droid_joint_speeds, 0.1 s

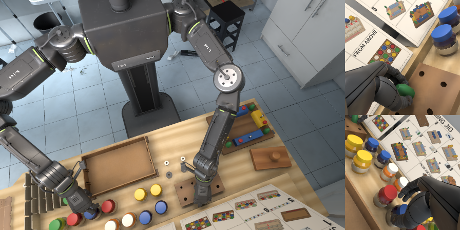R joints 79 69 -102 99 66 -33 26, 540 -330 74, 0 1 -100, 96 28 1, 34, tips 12 16 104, 20 62 105, 5 63 105, -9 34 56, -18 33 50. L joints 85 14 -124 61 74 -25 45, 659 62 26, 0 0 -100, -92 39 0, 18, tips 12 -23 104, 20 -53 105, 5 -54 105, -8 -34 54, -18 -33 49. Torso joints 677. Base. Camera 658 -36 845, -42 14 -90, 34 94 -1

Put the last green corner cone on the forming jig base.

[0.00, 0.00, 0.00, 0.00, 0.00, 0.00, 0.00, 0.57, 0.000, 0.000, 0.000, 0.000, 0.000, 0.000, 0.000, 0.000, 0.000, 0.000, 0.000, 0.000, 0.000, 0.000, 0.000, 0.00, 0.00, 0.00, 0.00, 0.00, 0.00, 0.00, 0.96, 0.005, -0.011, -0.002, -0.001, 0.021, -0.008, 0.000, 0.000, 0.000, 0.000, 0.000, -0.014, 0.000, 0.000, 0.000, 0.000, 0.000, 0.000, 0.00]
